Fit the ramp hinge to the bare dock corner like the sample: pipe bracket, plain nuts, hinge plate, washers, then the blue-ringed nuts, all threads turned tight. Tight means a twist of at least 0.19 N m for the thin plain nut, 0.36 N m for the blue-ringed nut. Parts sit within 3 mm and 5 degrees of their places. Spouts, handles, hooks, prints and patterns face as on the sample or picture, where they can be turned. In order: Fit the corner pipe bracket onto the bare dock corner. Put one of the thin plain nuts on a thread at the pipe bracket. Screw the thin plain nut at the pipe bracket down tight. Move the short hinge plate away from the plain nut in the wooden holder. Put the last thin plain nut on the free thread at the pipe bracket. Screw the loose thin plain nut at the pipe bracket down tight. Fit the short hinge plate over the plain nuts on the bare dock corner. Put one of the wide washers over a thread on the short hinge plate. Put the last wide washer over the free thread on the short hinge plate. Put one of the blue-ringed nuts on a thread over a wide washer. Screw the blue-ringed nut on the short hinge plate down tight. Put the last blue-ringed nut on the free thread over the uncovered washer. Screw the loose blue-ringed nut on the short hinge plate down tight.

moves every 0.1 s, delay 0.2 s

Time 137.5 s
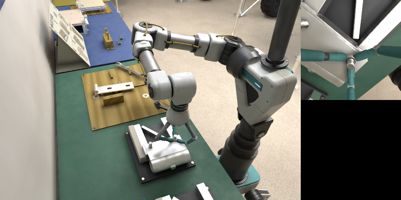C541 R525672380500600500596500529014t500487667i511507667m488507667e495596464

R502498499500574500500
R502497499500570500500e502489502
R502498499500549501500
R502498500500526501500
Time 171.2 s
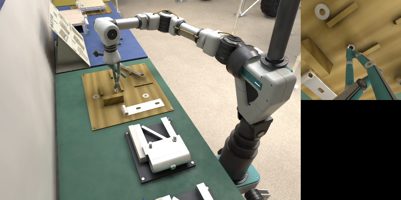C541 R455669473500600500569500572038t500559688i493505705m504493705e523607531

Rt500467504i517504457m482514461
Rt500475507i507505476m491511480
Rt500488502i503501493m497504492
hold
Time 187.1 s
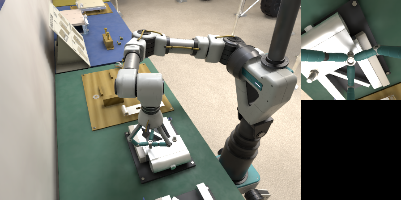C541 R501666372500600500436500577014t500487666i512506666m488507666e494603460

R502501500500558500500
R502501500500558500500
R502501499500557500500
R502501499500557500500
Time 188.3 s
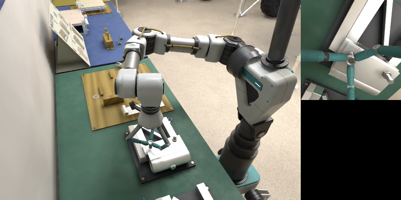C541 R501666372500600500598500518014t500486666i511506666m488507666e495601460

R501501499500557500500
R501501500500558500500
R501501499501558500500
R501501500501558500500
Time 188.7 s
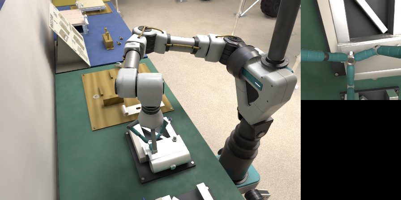C541 R501666372500600499588500452014t500486666i511506666m488507666e495600460

R501501499500546500500
R501501500500527500500
hold
hold
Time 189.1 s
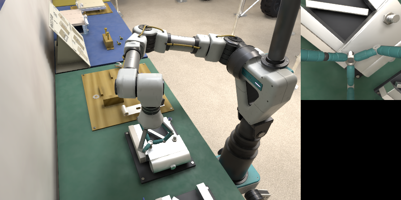C541 R501666372500600500548500412014t500487666i511506666m488507666e495598460

hold
R501499500
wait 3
R501500499500497500500i493496496m506496497
R501501499500492500500t500502499i497499499m503498499
R501501499500476500500t500499500i501500500m500500501
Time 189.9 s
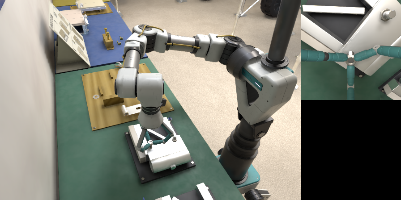C541 R501666372500600500547500412014t500487666i511507666m488507666e495598460

R501501500500459500500t500499500i501500500m499501500
R501501500500443500500t500498500i502501500m498501500
R502500500500433500500t500498500i502501500m498502500
R502499499500428500500t500497500i502501500
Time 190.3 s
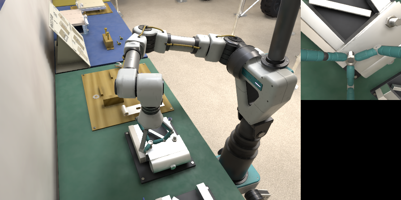C541 R501667372500600500572500431017t500485666i513508667m486507667e495600460

R502499499500426500500m499501500
R501499499500426501500
R501499499500426501500i501500500
R501499499500425501500t500500501
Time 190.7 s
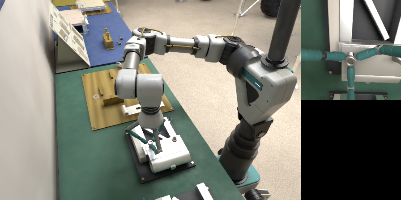C541 R501667372501600500600499509023t500482666i515509667m484509667e495602460

R502499499500425500500t500499501i501501501
R501499499500425500500m499501501e500503501
R501499500500426500500
R501499500500426500500i501500500
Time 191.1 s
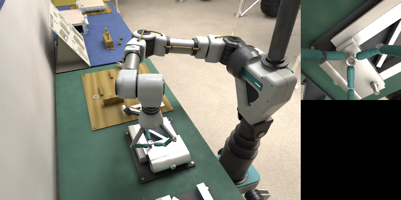C541 R501667372500600500555500584024t500481667i516509667m484509667e494604460

R501500500500426500500
R501500499500426500500
R501499499500426500500
R502499499500425500500
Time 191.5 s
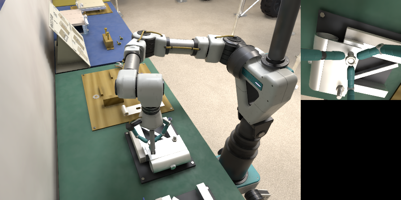C541 R501667372500600500469500595026t500481667i517510668m483510668e494605460

R501499499500425500500
R501499499500425500500
R501499499500426500500
R502499500500426501500
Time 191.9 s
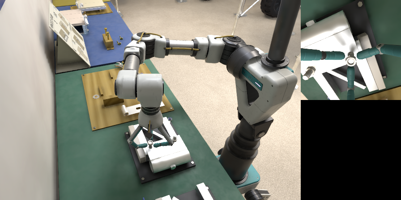C541 R501667372500600500406500535026t500481667i517509668m483510668e494607459

R501499500500426501500
R501499500500426500500
R501499499501430500500
R501499499501450500500
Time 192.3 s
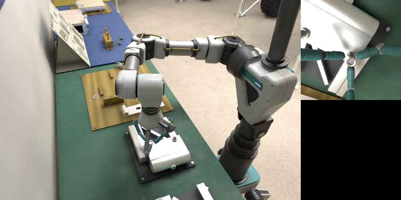C541 R501667372500600500414500449026t500481667i517509668m483510668e494608459

hold
R501499500500492500500
hold
hold
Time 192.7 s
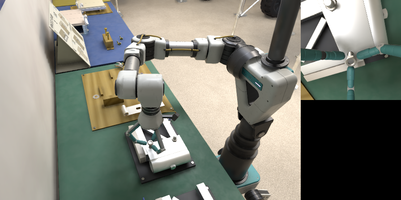C541 R501667372500600500453500412026t500481667i517509668m483510668e494608459

R502499499500503500500t500502500i498499500m503498500
R502498499500508500500t500505500i496498500m505497500e500497501
R502498499500524500500i496498500
R501499499500541500500t500505500i496498500m505497500
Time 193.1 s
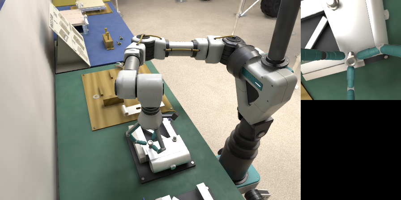C541 R501667372500600500452500412023t500482667i516509667m485509668e494608459

R501499499500557500500t500500501i496497500m500500499
R501499499500567501500t500501499i498499499m503498498
R501499500500572501500t500505496i495497496m506496495
R502499500500574500500t500508495i491496494m510494494
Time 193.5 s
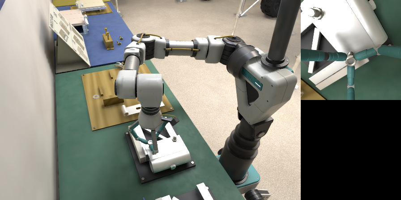C541 R501667372500600500416500446017t500485668i513507668m487508668e494607459

R501499500500575500500m510494494
R501499500500575500500m509494495e500496502
R501498499500575500500i491495495
R502498500500574501500
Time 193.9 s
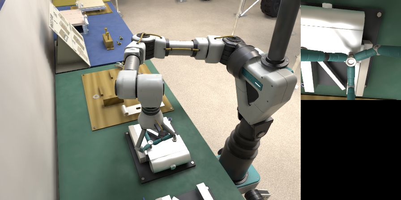C541 R501667372500600500405500532014t500487666i512507667m489507667e494606459

R502499500500574500500
R502499500500574501500
R501498500500575500500
R501498500500575501500
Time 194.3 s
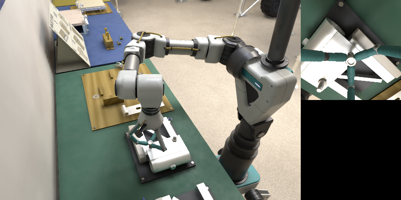C541 R501667372500600500465500594014t500487666i512506667m489507667e494605459

R502499500500575500500e501494502
R502499500500574501500
R502498500500574500500
R502499499500574500500
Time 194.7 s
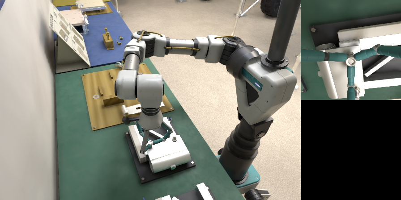C541 R501667372500600500552500585014t500486666i512506667m489507667e495603460

R502499499500575500500
R502499499500575501500
R502498500500575501500
R502498500500574501500
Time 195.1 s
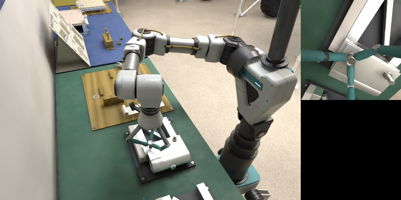C541 R501667372500600500599500513014t500486666i512506667m488507667e495602460

R502498500500574500500
R502499499500570500500
R502499499500550500500e500496502
hold
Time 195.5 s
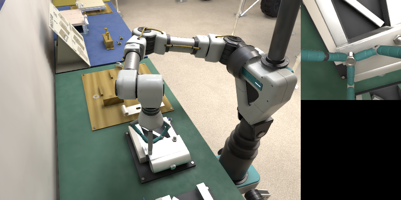C541 R501667372500600500572500431014t500486666i511506667m488507667e495600460

hold
R501498500
hold
Rt500506497i494497496m506496497
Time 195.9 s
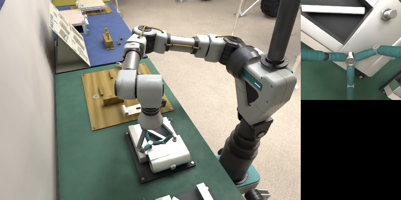C541 R501667372500600500546500411014t500486666i511506667m488507667e495599460

R502498500500498501500t500502499i498499499m502499499
R502498499500492501500t500499500i501500500m499500500
R502498499500476500500t500498500i501500500
R501499499500459500500t500498500i502500500m499501500
R501499499500443500500t500498500i502501500m499501500
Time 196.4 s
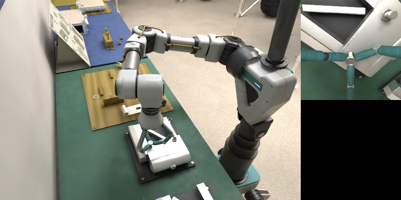C541 R501667372500600500551500414017t500485667i512507667m486507668e495599460

R501499500500433500500t500497500i503502500m498502500
R501499500500428500500
R501500499500426500500t500499500
R501499499500426500500
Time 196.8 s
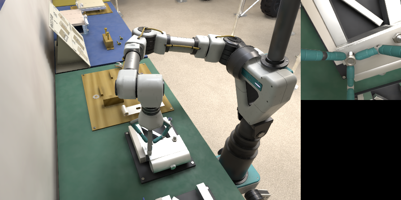C541 R501667372500600500594500465023t500482667i515508667m485508668e495601460

R501499499500426500500e500503500
R501499500500426500500i501501500
R501499500500425500500
R502499500500425500500
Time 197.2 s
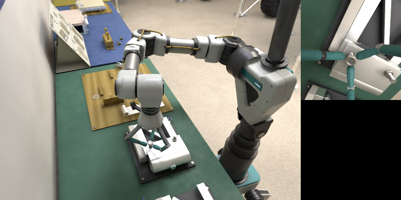C541 R501667372500600500586500551024t500481667i516509667m484509668e495603460

R501499499500425500500
R502499499500426500500
R501499499500426500500
R501499499500426500500
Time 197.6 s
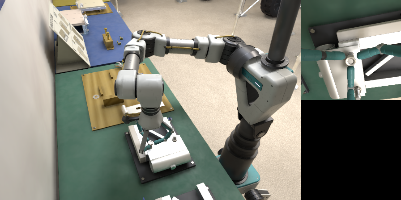C541 R501667372500600500513500599025t500481667i517510667m484509668e494605459

R501499499500425500500
R501499499500425500500t500500501
R502499500500425500500
R502499500500426500500
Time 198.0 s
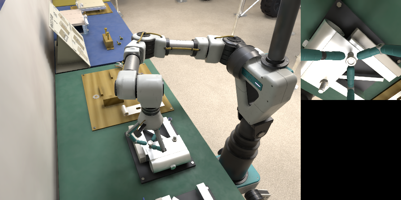C541 R501667372500600500431500572025t500481667i517510667m484509668e494606459

R501499500500426500500e500501502
R501499499500426500500
R501499499500425500500
R501499499500425500500
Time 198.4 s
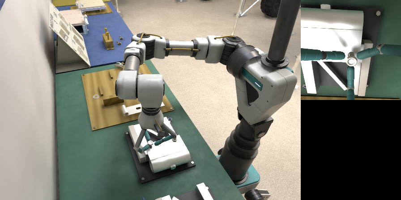C541 R501667372500600500400500491025t500481668i517510667m484509668e494607459

R501499500500430500500
R501499500500451500500
R501499500500474500500
R501499499
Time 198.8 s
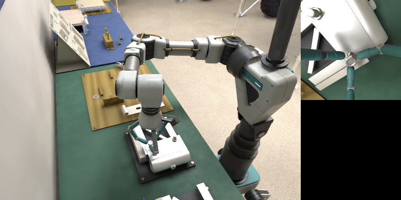C541 R501667372500600500442500419025t500481668i517510667m484509668e494608459

hold
hold
R502499499501503500500t500503500i498499501m503499500
R501499499500509500500t500505500i496498501m505498500
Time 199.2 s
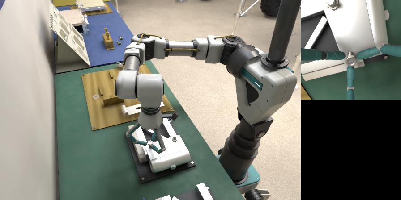C541 R501667372500600500454500411025t500481668i517510667m484509668e494608459

R501499499500524500500t500505500i496498500m505497500
R501499500500541500500t500505500i495497500m501499500
R502499500500557500500t500500499i495497499
R502499499500567501500t500502498i498499498m503497498
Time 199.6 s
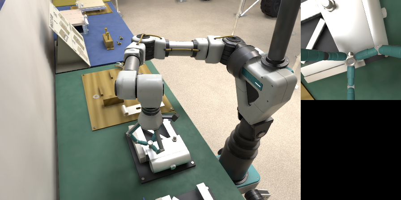C541 R501667372500600500440500420017t500485668i513508668m488508668e494608459

R501499500500572501500t500505496i495497496m508495495e500496502
R501499500500574500500t500509495i492495494m511493493
R501499500500575500500i491495495
R502498499500575500500
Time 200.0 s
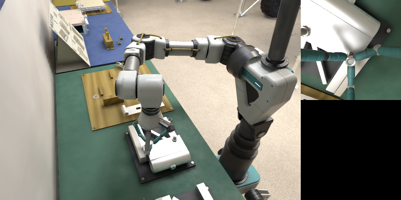C541 R501667372500600500401500487015t500487667i512507667m489508668e494607459

R502498499500575500500m509494495
R502498499500574500500
R501498500500574500500i490495495m509493495
R501498500500574501500e500496502
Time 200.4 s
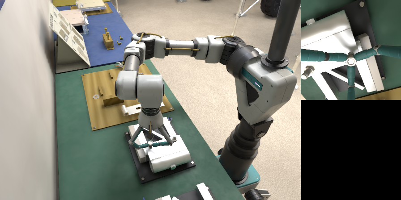C541 R501667372500600500428500570014t500487667i512507667m489507667e494606459

R501498500500575501500
R502498500500575501500
R502499500500575500500
R502499500500574500500e501494502
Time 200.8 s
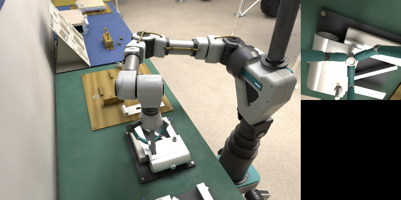C541 R501667372500600500509500600014t500487667i512507667m489507667e494605460

R502498500500574500500
R502498499500575501500
R502499500500575501500
R502499500500575500500
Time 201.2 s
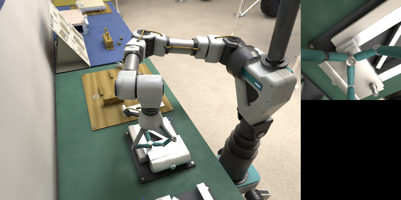C541 R501667372500600500584500555014t500486667i512507667m489506667e495603460

R502498500500574500500
R501498499500574500500
R501498499500574501500
R502499499500571501500
